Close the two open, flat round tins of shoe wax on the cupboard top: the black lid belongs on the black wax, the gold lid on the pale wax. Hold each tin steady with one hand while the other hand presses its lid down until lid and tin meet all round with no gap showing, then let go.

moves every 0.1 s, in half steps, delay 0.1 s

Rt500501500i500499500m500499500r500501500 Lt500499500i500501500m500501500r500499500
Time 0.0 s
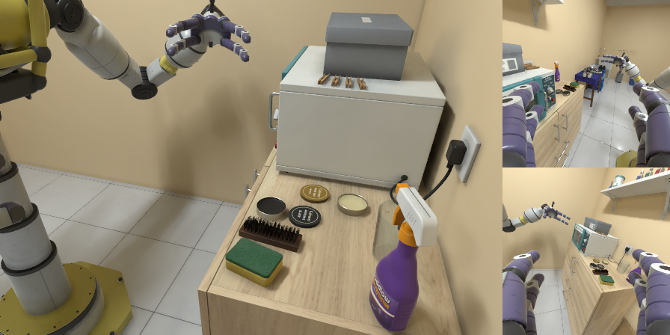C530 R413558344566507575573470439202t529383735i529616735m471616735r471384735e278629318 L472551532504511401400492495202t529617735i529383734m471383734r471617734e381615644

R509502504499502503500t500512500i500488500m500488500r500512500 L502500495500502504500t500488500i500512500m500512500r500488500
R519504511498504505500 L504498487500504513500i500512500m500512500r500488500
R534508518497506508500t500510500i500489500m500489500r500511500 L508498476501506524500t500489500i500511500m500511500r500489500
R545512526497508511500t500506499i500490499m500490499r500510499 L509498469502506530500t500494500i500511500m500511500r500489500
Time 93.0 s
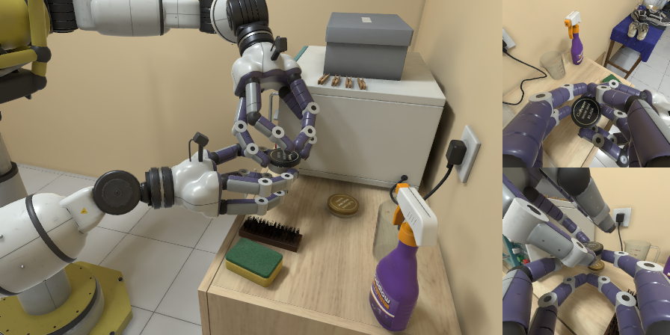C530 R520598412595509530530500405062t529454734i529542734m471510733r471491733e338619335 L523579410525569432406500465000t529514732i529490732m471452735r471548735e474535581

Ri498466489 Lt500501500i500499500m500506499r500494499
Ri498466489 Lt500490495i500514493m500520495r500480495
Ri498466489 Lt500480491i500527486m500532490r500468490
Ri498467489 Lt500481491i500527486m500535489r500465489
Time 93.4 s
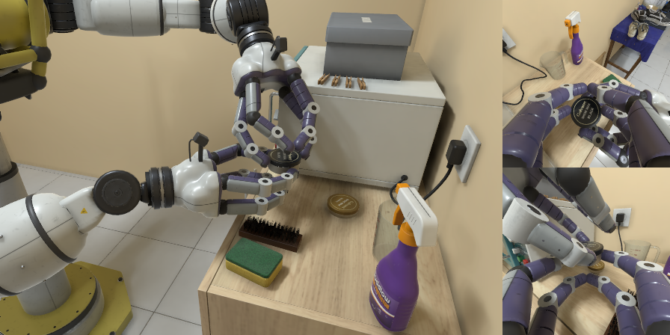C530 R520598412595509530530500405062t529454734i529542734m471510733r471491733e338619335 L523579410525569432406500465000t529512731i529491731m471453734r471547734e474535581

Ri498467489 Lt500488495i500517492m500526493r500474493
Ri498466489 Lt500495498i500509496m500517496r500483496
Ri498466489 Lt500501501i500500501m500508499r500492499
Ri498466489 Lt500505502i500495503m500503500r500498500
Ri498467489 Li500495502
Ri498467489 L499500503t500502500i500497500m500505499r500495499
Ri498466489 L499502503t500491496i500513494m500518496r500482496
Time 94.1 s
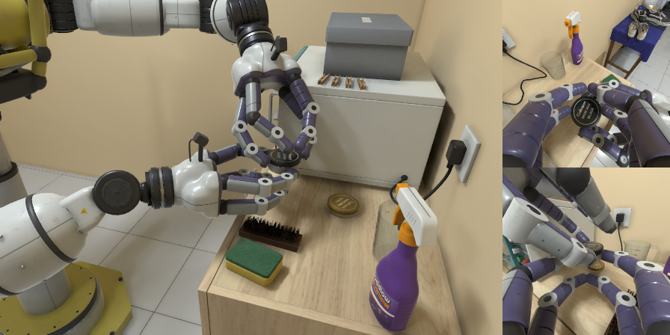C530 R520598412595509530530500405062t529454734i529542734m471510733r471491733e338619335 L523579410525569432406500465003t529516733i529487733m471452735r471548734e474535581

Ri498466489 L499504503t500481491i500526487m500531491r500469491
Ri498466489 Lt500480491i500528486m500535490r500465490
Ri498467489 L500506500t500486494i500520490m500529492r500471492
Ri498467489 L500506500t500492497i500512495m500521495r500480496
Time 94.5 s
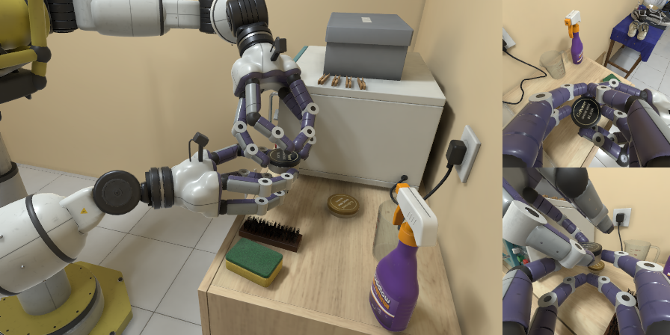C530 R520598412595509530530500405062t529454734i529542734m471510733r471491733e338619335 L523580410526569432406500465000t529511731i529492731m471454734r471547734e474535582

Ri498466489 L500506500t500498499i500504498m500512497r500488498
Ri498466489 L500504500t500504502i500495502m500503500r500497500
Ri498467489 Lt500505501i500495502
Ri498467489 L500502500
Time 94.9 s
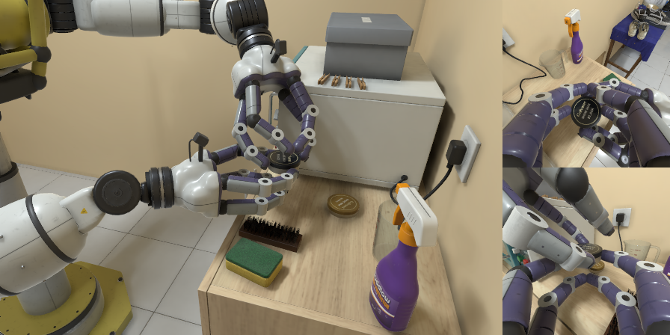C530 R520599412595509530530500405062t529454734i529542734m471510733r471491733e338619335 L523581410525569432406500465000t529513732i529490732m471453734r471548734e474536582

Ri498467489 Lt500496498i500506497m500512497r500488497
Ri498467489 Lt500485494i500520491m500525494r500476494
Ri498467489 Lt500478491i500530485m500535490r500465490
Ri498467489 Lt500482492i500525487
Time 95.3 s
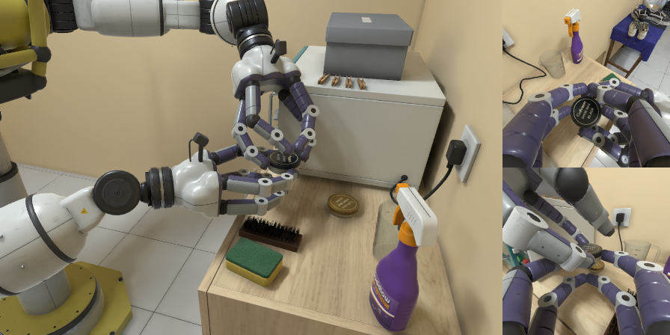C530 R520599412595509530530500405062t529454734i529542734m471510733r471491733e338619335 L523581410526569432406500465000t529512731i529491731m471453734r471547734e474536581

Ri498467489 Lt500489495i500517492m500526493r500474494
Ri498467489 Lt500495497i500509496m500517496r500483496
Ri498467489 Lt500501500i500501500m500508498r500492498
Ri498467489 Lt500505502i500494503m500503500r500497500
Ri498467489 Lr500497500
Ri498467489 L500502500t500502500i500497501m500505499r500495499
Ri498466489 L500504500t500491496i500513494m500518496r500482496
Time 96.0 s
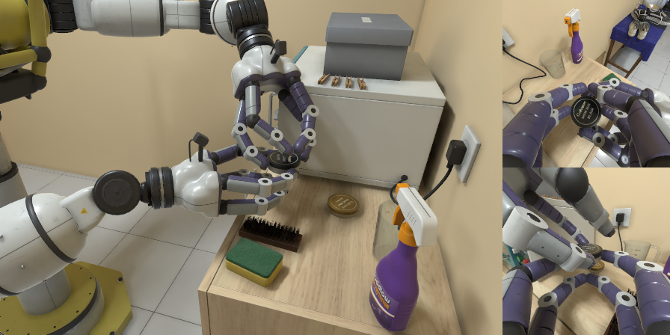C530 R520599412595509530530500405062t529454734i529542734m471510733r471491733e338619335 L523581410526569432406500465003t529516733i529487734m471452735r471548734e474536581

Ri498467489 L500508500t500481492i500526487m500531492r500469492
Ri498467489 L500512500t500480491i500528485m500535490r500465490
Ri498467489 L500516500t500486494i500521490m500529492r500471492
Ri498467489 L500520500t500493496i500513494m500520495r500479495
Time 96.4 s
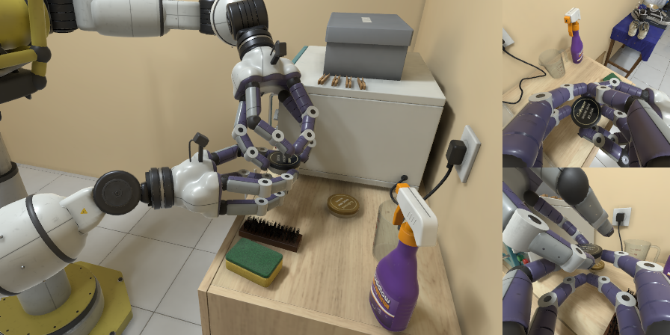C530 R520599412595509530530500405062t529454734i529542734m471510733r471491733e338619335 L523582410526569432406500465000t529511731i529491731m471454734r471547734e474536582

Ri498467489 L499522498t500499499i500504498m500512498r500488498
Ri498467489 L501524497t500505502i500496502m500503500r500497500
Ri498467489 L501520497i500495502m500503500
Ri498467489
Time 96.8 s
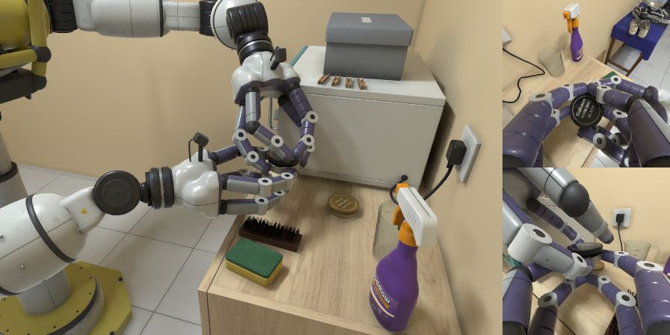C530 R520598412595508530530500405062t529454734i529542734m471510733r471491733e338619335 L523585410525569432406500465000t529513732i529490732m471455734r471545734e474538581

Ri498467489 L500502500t500495498i500506497m500509498r500491498
Ri498467489 Lt500485494i500520491m500522494r500478494
Ri498467489 Lt500479490i500529485m500532490r500468490
Ri498467489 Lt500483492i500524487m500529491r500471491
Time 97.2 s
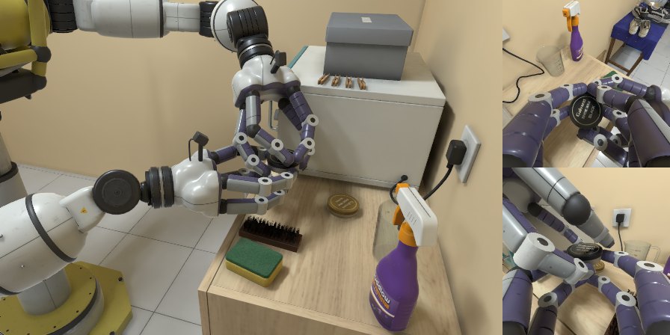C530 R520598412595509530530500405062t529454734i529542734m471510733r471491733e338619335 L523586410525569432406500465000t529512732i529491731m471456734r471544734e474538581

Ri498467489 Lt500490495i500516493m500520495r500480495
Ri498467489 Lt500496498i500507497m500512498r500489498
Ri498467489 Lt500502501i500499501m500503500r500497500
Ri498467489 Lt500505501i500495502m500499500r500501500
Ri498467489 L498496501t500504501i500495502
Ri498467489 L499490503
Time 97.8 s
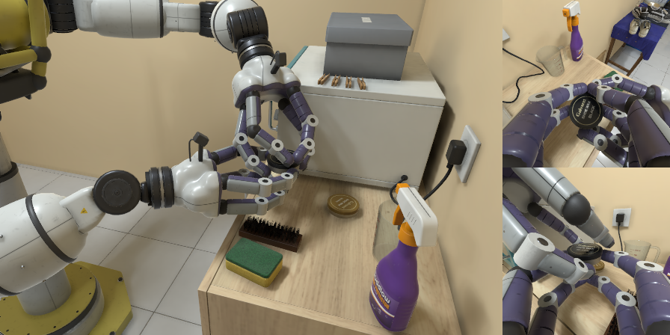C530 R520598412595509530530500405062t529454734i529542734m471510733r471491733e338619335 L523586410526569432406500465000t529514732i529489732m471456734r471545734e474538581

Ri498467489 L499484503t500491497i500511495m500514497r500486497
Ri498467489 L501482502t500482493i500525488m500527493r500473493
Ri498467489 L500484500t500479490i500529485m500532490r500468490
Ri498467489 L500486500t500485493i500522489m500527492r500473492
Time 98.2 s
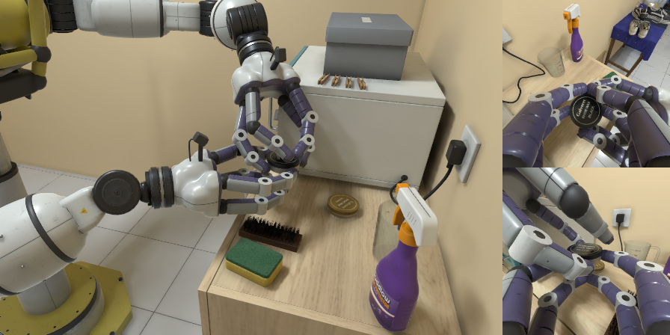C530 R520598412595508530530500405062t529454734i529542734m471510733r471491733e338619335 L523584410526569432406500465000t529511731i529491731m471456734r471545734e474537582

Ri498467489 Lt500492496i500513494m500518495r500481495
Ri498467489 Lt500498499i500505498m500510498r500490498
Ri498467489 Lt500504501i500496502m500501500r500499500
Ri498467489 Lt500505501i500495502m500499500r500499500
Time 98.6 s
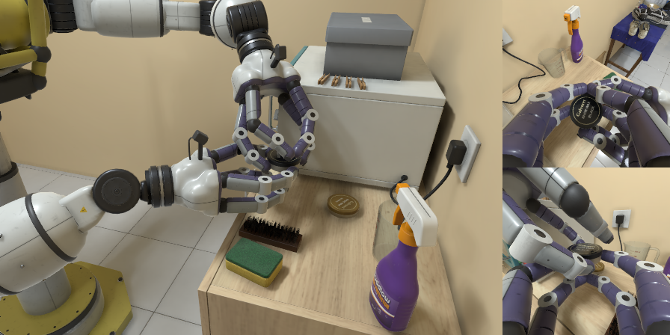C530 R520597412595508530530500405062t530454734i529542734m471510733r471491733e338619335 L523583410526568432406500465000t529512731i529491731m471456734r471545734e474537581

Ri498467489 L499496503500500500500m500501500r500499500
Ri498467489 Lt500497500i500503499m500507499r500493499
Ri498467489 Lt500487495i500517492m500520495r500480495
Ri498467489 L500502500t500479491i500529485m500532490r500467490
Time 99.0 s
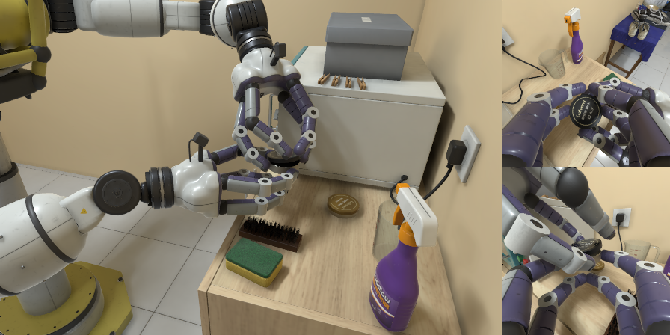C530 R520599412595509530530500405062t529454734i529542734m471510733r471491733e338619335 L523582410526568431406500465002t529515732i529487733m471454734r471546734e474537582

Ri498467489 Lt500483492i500524488m500530491r500470491
Ri498467489 Lt500490496i500515493m500521495r500479495
Ri498467489 L500504500t500497498i500507497m500512497r500488497
Ri498467489 L500508500t500503501i500498501m500503499r500497499
Ri498467489 L498512501t500505501i500495502m500501500r500499500
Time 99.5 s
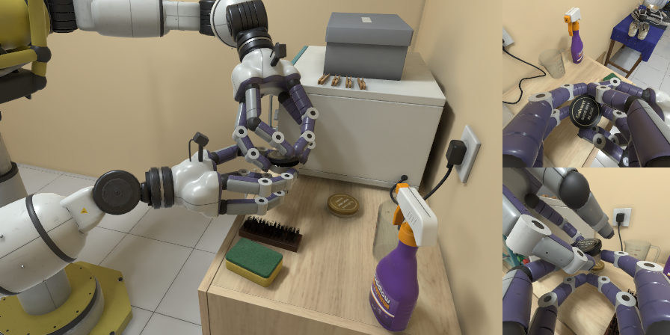C530 R520599412595509530530500405062t529454734i529541734m471510733r471491733e338619335 L523582410526568431406500465000t529511732i529491731m471456734r471545734e474537582

Ri498467489 L499514503m500501500r500499500
Ri498467489 Lt500500501i500499501m500503500r500497500
Ri498467489 L500504500t500489496i500514494m500516496r500484496
Ri498467489 Lt500481492i500527487m500528492r500471492
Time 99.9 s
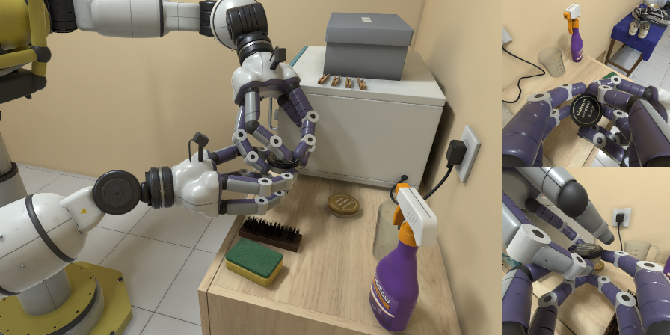C530 R520598412595509530530500405062t529454734i529542734m471510733r471491733e338619335 L523584410526568432406500465002t529515733i529487733m471455734r471546734e473538582

Ri498467489 Lt500481491i500527486m500531491r500468491
Ri498467490 Lt500488495i500517492m500522495r500478495
Ri498467490 Lt500495498i500509496m500513497r500487497
Ri498467489 Lt500501500i500501500m500505499r500495499
Ri497467489 Lt500504501i500495502m500500501r500501500
Ri497467489 Lt500504501m500501500r500499500
Ri497467490 Lm500501500r500499500
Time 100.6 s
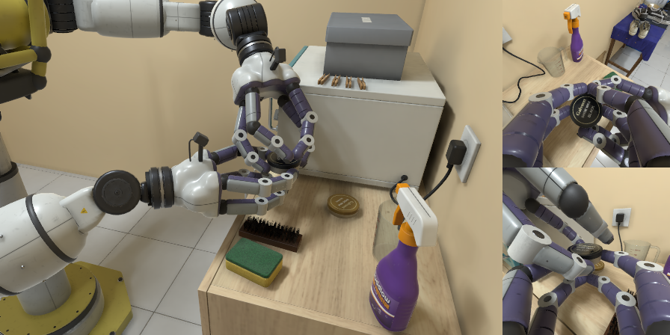C530 R520598412595509530530500405062t529454734i529542734m471510733r471491733e338619335 L523584410526568432407500465000t529513732i529490732m471455734r471545734e473538582

Ri497467490 Lt500493497i500510495m500513497r500487497
Ri497467489 Lt500483493i500524488m500526493r500474493
Ri497467489 Lt500479491i500529485m500532490r500468490
Ri497467489 Lt500486494i500520490m500525493r500475493
